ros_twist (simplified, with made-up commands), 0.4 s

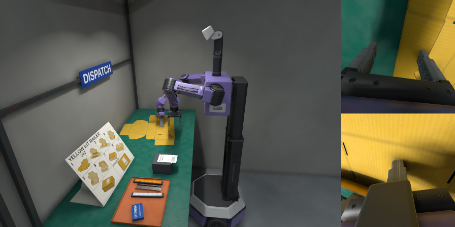R 498 -125 16, -5 34 -94, 39 -86 -33, 0. L 368 -66 66, 0 -2 -100, 99 13 -1, 83. Base. Camera 163 1462 797, 14 -91 -38, -99 -14 -3

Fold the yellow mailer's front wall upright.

right_twist: {linear: {x: 0.000, y: 0.000, z: 0.000}, angular: {x: 0.00, y: 0.00, z: 0.00}}
right_gripper: {position: 0.005}
left_twist: {linear: {x: -0.012, y: 0.005, z: -0.005}, angular: {x: 0.03, y: 0.01, z: 0.01}}
left_gripper: {position: 0.084}
cmd_vel: {linear: {x: 0.000, y: 0.000}, angular: {z: 0.000}}
